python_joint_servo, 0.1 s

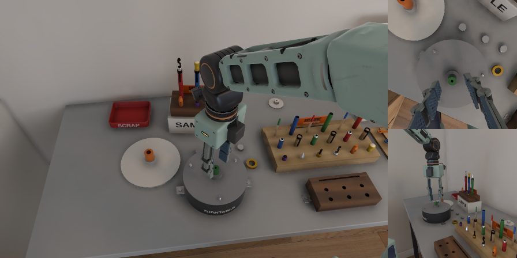R joints -11 8 -27 116 5 56 -19, 413 -90 122, 1 0 -100, 2 -100 0, 49. Torso joints 243. Base. Camera 183 225 695, 45 -47 -76, -73 -68 -2
arm.servo_j([-0.197, 0.147, -0.464, 2.033, 0.081, 0.970, -0.323])
arm.gripper.move(0.049)
torso.move(0.243)
base.move(0.000, 0.000, 0.000)

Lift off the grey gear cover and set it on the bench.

arm.servo_j([-0.194, 0.154, -0.463, 2.036, 0.087, 0.961, -0.328])
